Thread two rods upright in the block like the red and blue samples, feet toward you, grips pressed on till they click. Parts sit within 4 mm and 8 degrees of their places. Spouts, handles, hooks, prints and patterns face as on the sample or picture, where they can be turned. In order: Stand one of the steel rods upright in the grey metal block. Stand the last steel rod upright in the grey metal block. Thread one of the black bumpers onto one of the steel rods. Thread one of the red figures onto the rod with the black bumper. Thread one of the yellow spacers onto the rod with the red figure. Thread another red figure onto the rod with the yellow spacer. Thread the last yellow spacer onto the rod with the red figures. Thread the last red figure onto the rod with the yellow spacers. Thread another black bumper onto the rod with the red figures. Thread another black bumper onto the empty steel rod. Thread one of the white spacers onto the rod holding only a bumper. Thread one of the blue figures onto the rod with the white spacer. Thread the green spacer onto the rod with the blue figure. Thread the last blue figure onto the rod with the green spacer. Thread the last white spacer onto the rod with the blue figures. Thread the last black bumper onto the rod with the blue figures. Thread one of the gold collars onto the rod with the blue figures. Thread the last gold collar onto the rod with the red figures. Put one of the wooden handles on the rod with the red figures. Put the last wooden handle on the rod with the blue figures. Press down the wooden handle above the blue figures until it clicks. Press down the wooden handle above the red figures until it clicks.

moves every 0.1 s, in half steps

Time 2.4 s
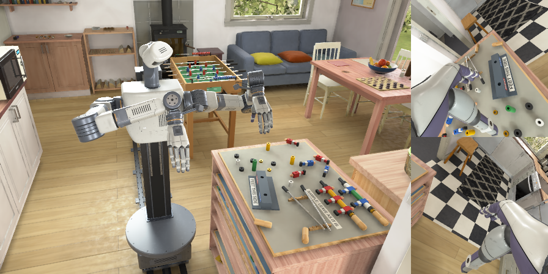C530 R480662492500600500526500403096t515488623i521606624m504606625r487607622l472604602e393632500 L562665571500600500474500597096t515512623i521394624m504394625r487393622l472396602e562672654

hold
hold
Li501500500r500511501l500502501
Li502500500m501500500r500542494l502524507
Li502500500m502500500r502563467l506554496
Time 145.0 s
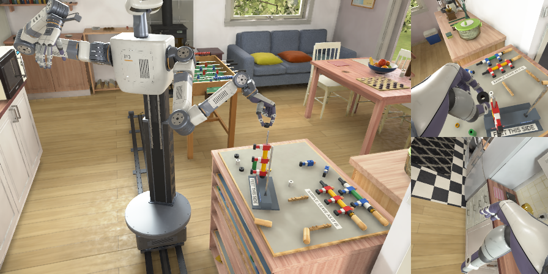C530 R341594574500600500482500402096t515488623i521606624m504606625r487607622l472604602e282587633 L569651551508590457401503488010t516472624i515438626m507456566r490458558l479460553e475655557

Lm500500502l500500501
Lm500500502r500501502
L500500500
L501502495499500503500
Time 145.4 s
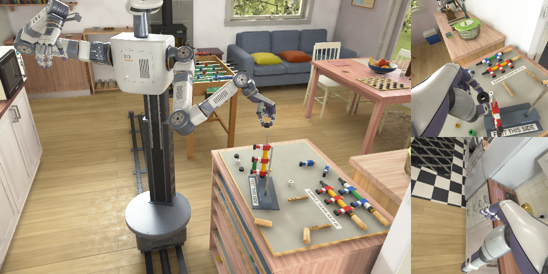C530 R341594574500600500482500402096t515488623i521606624m504606625r487607622l472604602e282587633 L569651550507590457401503489011t516473624i516438626m507456567r490459560l478460554e475655556

L506504483
L508506474499500505500
L507506473499500505500
L505508481
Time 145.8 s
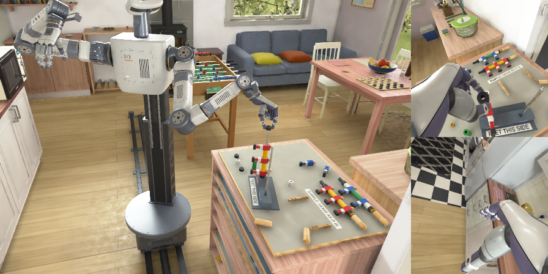C530 R341594574500600500482500402096t515488623i521606624m504606625r487607622l472604602e282587633 L570652545504590456401499488011t516473624i516438626m507456567r490459560l478460554e476654555

L501514490
L499524498500502500500
L500534500
L501548502500502500500
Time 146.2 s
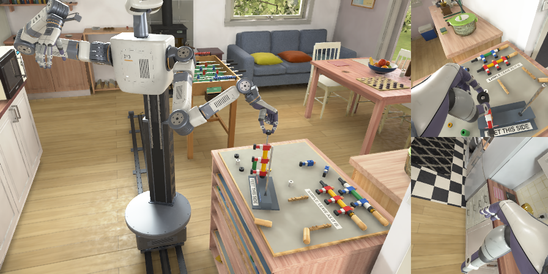C530 R341594574500600500482500402096t515488623i521606624m504606625r487607622l472604602e282587633 L571658545504590456401499489011t516473624i516438626m507456567r490459560l478460554e474656557

L500564500500504500500
L500562500500504500500
L500548500500504500500
L500528500t500498500i500502500
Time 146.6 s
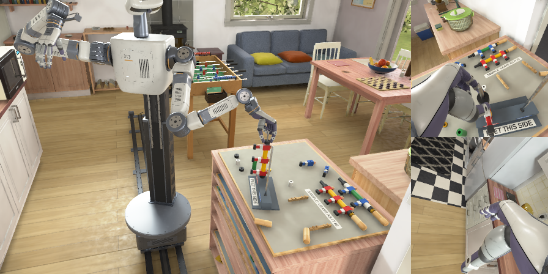C530 R341594574500600500482500402096t515488623i521606624m504606625r487607622l472604602e282587633 L571670545502590456400499492011t516473624i516438626m507456567r490459560l478460554e471661561

Lt500501500i500501500
L500502500t500502500i500498500
Lt500504500i500496500
Lt500509500i500488499m500500502r500500501l500500501
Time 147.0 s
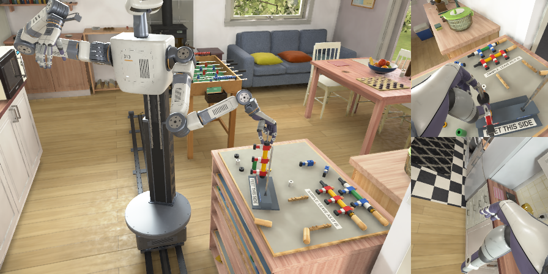C530 R341594574500600500482500402096t515488623i521606624m504606625r487607622l472604602e282587633 L571670545502590456400499492016t516476624i516434626m507456568r490459560l478460554e470661562

Lt500506500i500490499m500501503r500501503l501501503
Lt499502500i499494500m500501504l501501504
Lm500500504r500501503l501501503
Lr500500502l500500502
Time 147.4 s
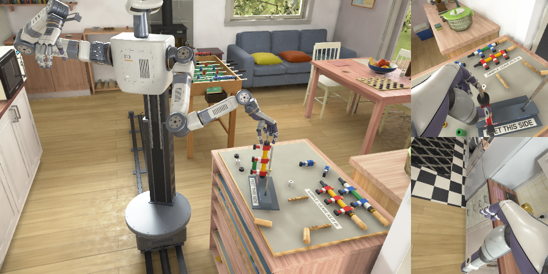C530 R341594574500600500482500402096t515488623i521606624m504606625r487607622l472604602e282587633 L571670545502590456400499492024t515480624i515426626m507457573r490460564l479461558e470661562

Lm500499502r500500502
Ll500500501
Lr500500501
hold
L500494512500498500500
L497484532500492500500
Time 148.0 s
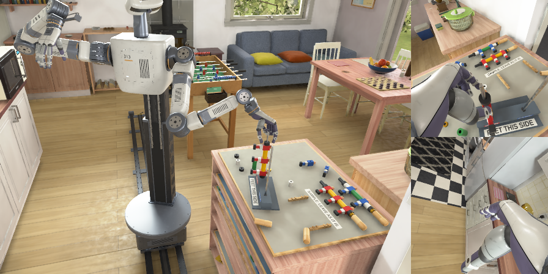C530 R341594574500600500482500402096t515488623i521606624m504606625r487607622l472604602e282587633 L571670546503590456400499491024t515480624i515426626m507456574r490460566l479461559e471661562

L496472549501482502500t500502500i500499500
L494462557503472501500
L493458560503464501500
L489464557503462501500
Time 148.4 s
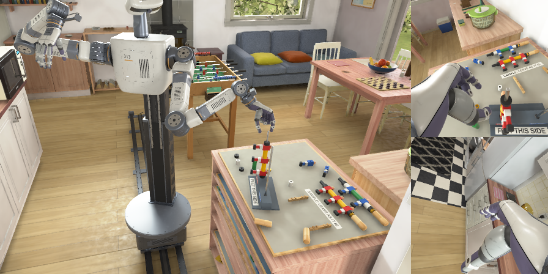C530 R341594574500600500482500402096t515488623i521606624m504606625r487607622l472604602e282587633 L569662559512590458405498470026t515482624i515425626m507456574r490460566l479461559e470659559

L487472554504462502500
L486476552504460502500
L486480552504460502500
L486482552504462502500
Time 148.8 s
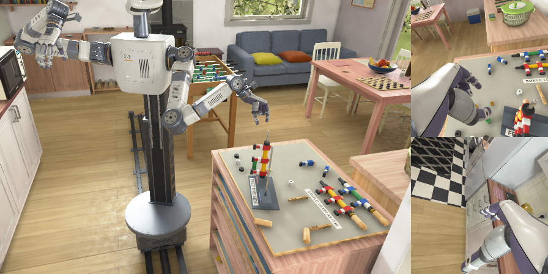C530 R341594574500600500482500402096t515488623i521606624m504606625r487607622l472604602e282587633 L567657570522591465418498443026t515482624i515425626m507456574r490460566l479461559e467655556

L485486550504462502500
L486488547503462505500
L486488547503462505500
L486490547502464503500
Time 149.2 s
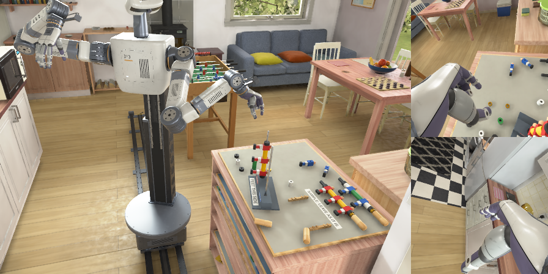C530 R341594574500600500482500402096t515488623i521606624m504606625r487607622l472604602e282587633 L564654581528592474437497423026t515482624i515425626m507456574r490460566l479461559e466651554

L488492539502470503500
L489494529502476503500
L494498517501486502500
hold
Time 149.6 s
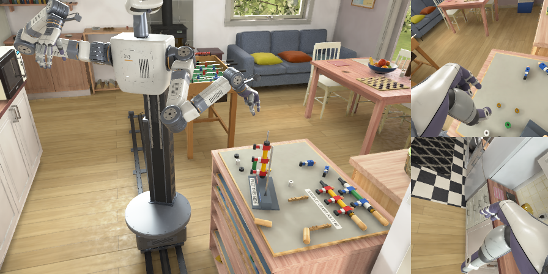C530 R341594574500600500482500402096t515488623i521606624m504606625r487607622l472604602e282587633 L562653587530593479449497414026t515482624i515425626m507456574r490460566l479461559e466649553

hold
hold
B500500495
B500500481
B499500464
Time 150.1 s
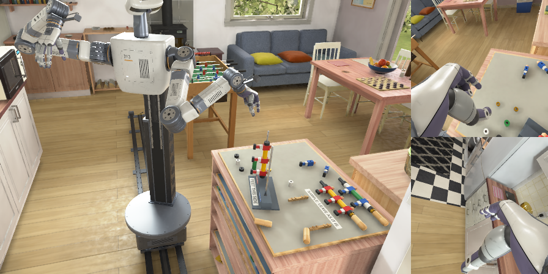C530 R339594576500600500479500402096t515488623i521606624m504606625r487607622l472604602e281587636 L561653584529593478447497415026t515482624i515425626m507456574r490460566l479461559e464649552

B499500454
B499499455
B500500466
B500500485
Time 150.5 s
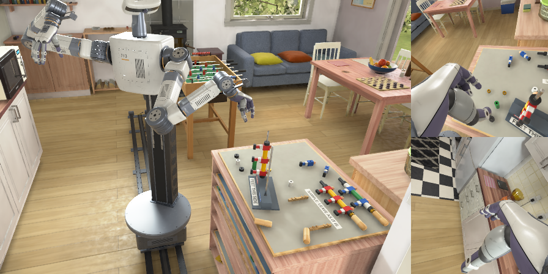C530 R330594587500600500468500405096t515488623i521606624m504606625r487607622l472604602e281587655 L551653569526593475437497422026t515482624i515425626m507456574r490460566l479461559e451649548

hold
hold
hold
hold
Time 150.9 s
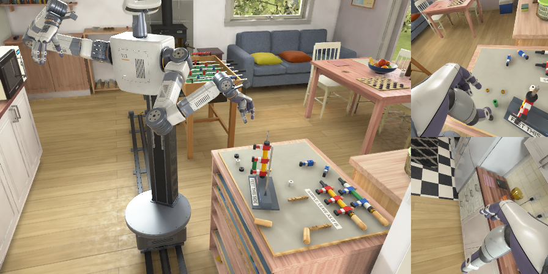C530 R330594588500600500467500406096t515488623i521606624m504606625r487607622l472604602e281587655 L551653567526593475436497423026t515482624i515425626m507456574r490460566l479461559e451649548

hold
R498502501 L498502501
R502510499e500510500 L502510499e500510500
R502522499e500522500 L502522499e500522500
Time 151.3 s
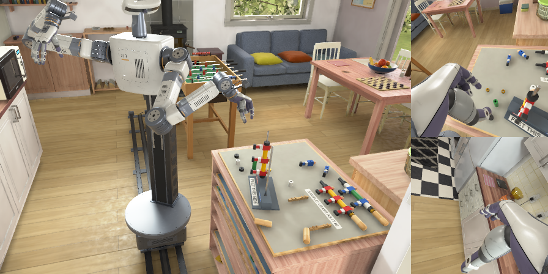C530 R330595588500600500467500406096t515488623i521606624m504606625r487607622l472604602e281588655 L550654567526593474436497423026t515482624i515425626m507456574r490460566l479461559e451650548

R500532500e500534500 L500532500e502534499
R500542500e500540500 L500542500e500542500
R500550500e499546503 L500550500e498546504
R500552500e500548504 L500552500e494546506
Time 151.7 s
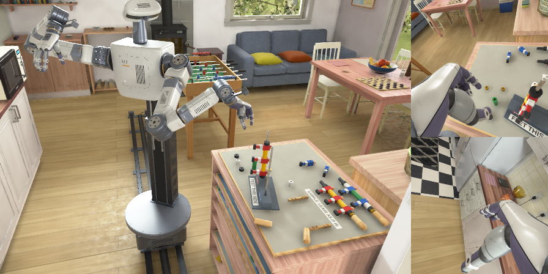C530 R330604588500600500467500406096t515488623i521606624m504606625r487607622l472604602e281596656 L550663567526593474436497423026t515482624i515425626m507456574r490460566l479461559e451659548

R500542500e499542503 L500542500e497542502
R500538500e500540500 L500540500e500540500
R500540500e500540500 L500542500e500542500
R500544500e500542500 L499542498e500542500
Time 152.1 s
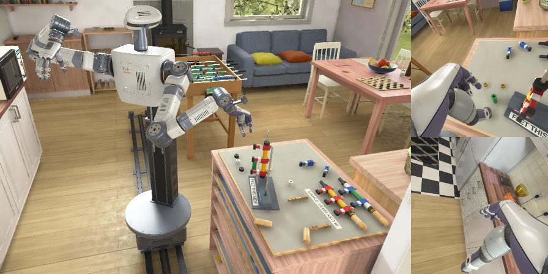C530 R330613588500600500467500406096t515488623i521606624m504606625r487607622l472604602e281605656 L551672567526593474436497423026t515482624i515425626m507456574r490460566l479461559e450668548

R500542500e500542500 L500540500e500540500
R500538500e499538498 L500538500e502538499
R500538500e500538500 L500538500e500538500
R500540500e500540500 L500540500e500540500
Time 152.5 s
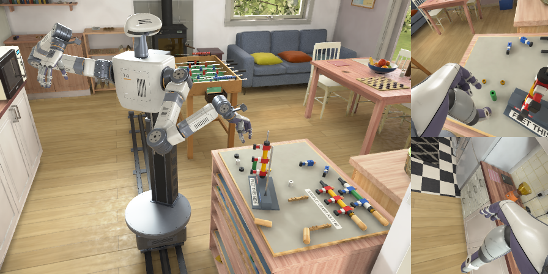C530 R330622588500600500467500406096t515488623i521606624m504606625r487607622l472604602e281614656 L550681567526593474436497423026t515482624i515425626m507456574r490460566l479461559e450676548

R500536500e501538497 L500538500e501538497
R500540500e500540500 L500540500e500542500
R500540500e500540500 L500538500e502540499
R500542500e500542500 L500540500e500540500
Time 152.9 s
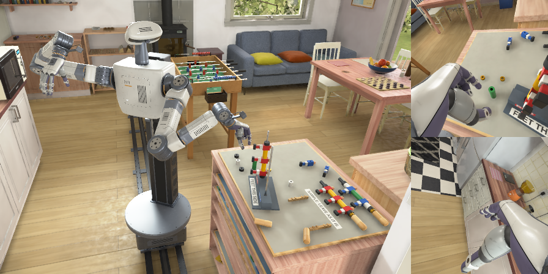C530 R330630588500600500467500406096t515488623i521606624m504606625r487607622l472604602e281623656 L550690567526593474436497423026t515482624i515425626m507456574r490460566l479461559e450685548

R500540500e500540500 L500540500e500540500
R500538500e500538500 L500540500e500540500
R500538500e500540500 L500540500e500540500
R500540500e501540497 L500540500e501540497
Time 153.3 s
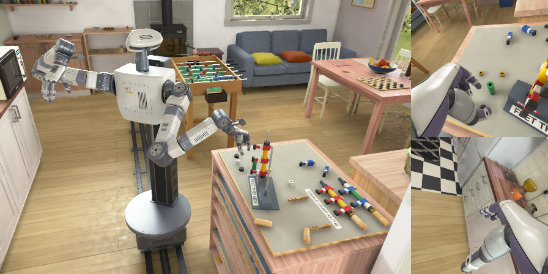C530 R330639588500600500467500406096t515488623i521606624m504606625r487607622l472604602e281631656 L550698567526593474436497423026t515482624i515425626m507456574r490460566l479461559e450694548

R500534500e501538495 L500532500e504538495
R500522500e501528495 L500520500e506528494
L500510500
R500502500
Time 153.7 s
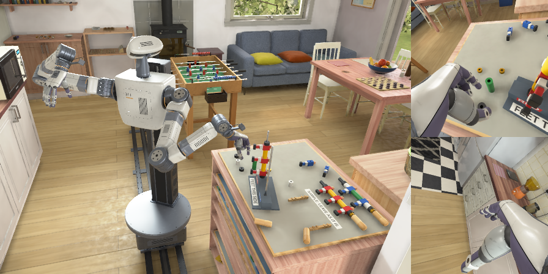C530 R330644588500600500467500406096t515488623i521606624m504606625r487607622l472604602e281637655 L550703567526593474436497423026t515482624i515425626m507456574r490460566l479461559e451700547

hold
hold
hold
L499500510500492500500
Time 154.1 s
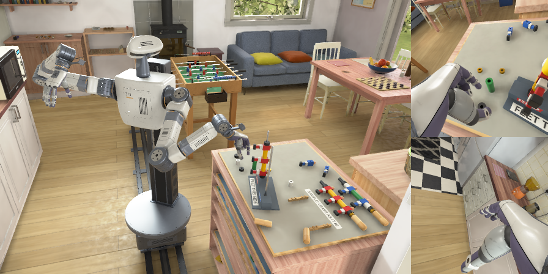C530 R330644588500600500467500406096t515488623i521606624m504606625r487607622l472604602e281637655 L550703567526593474436497423026t515482624i515425626m507456574r490460566l479461559e451699548

L495498524501484502500
L493498536501476502500
L491500544501468502500
L488502551501464502500
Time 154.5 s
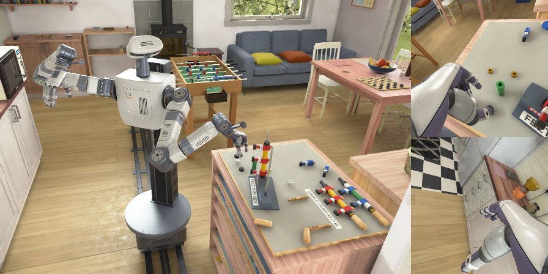C530 R330644588500600500467500406096t515488623i521606624m504606625r487607622l472604602e281637655 L549703574529593479450496413026t515482624i515425626m507456574r490460566l479461559e452699547

L487504554502464503500
L484510556504464502500
L481516559504464500500
L477524564503464498500
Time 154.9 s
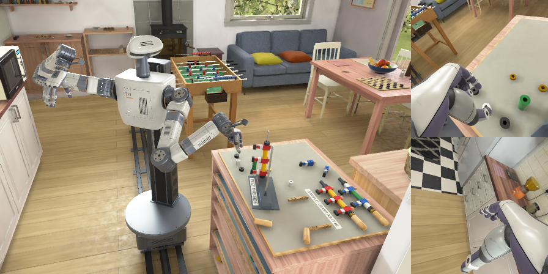C530 R330644588500600500467500406096t515488623i521606624m504606625r487607622l472604602e281637655 L546705586532594489475498403026t515482624i515425626m507456574r490460566l479461559e453699547

L474534566505464497500
L475544561505466497500
L480548553506468499500
L489540537504474500500
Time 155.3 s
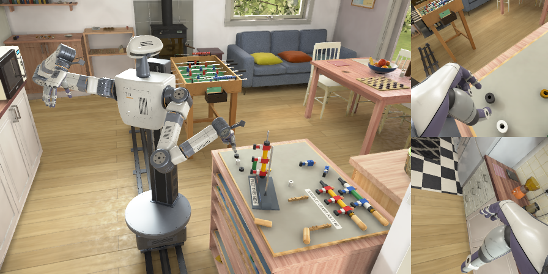C530 R330644588500600500467500406096t515488623i521606624m504606625r487607622l472604602e281637655 L541713600536593501500501400026t515482624i515425626m507456574r490460566l479461559e451705552

L497528515503484501500
L502514503502492499500
hold
hold
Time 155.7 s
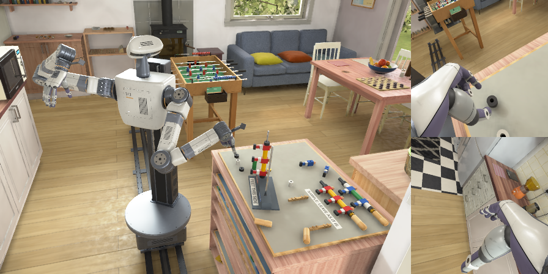C530 R330644588500600500467500406096t515488623i521606624m504606625r487607622l472604602e281637655 L541717602536593506508503400026t515482624i515425626m507456574r490460566l479461559e451706553

hold
L506514499499500503500
L513526499
L516532500e505518513
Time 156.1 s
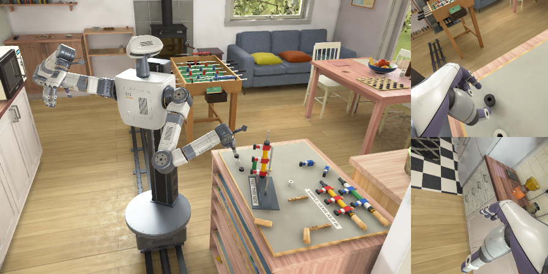C530 R330644588500600500467500406096t515488623i521606624m504606625r487607622l472604602e281637655 L542720602535594505508503400026t515482624i515425626m507456574r490460566l479461559e452707553

L514532501
L510528501
L507522500
L505514501
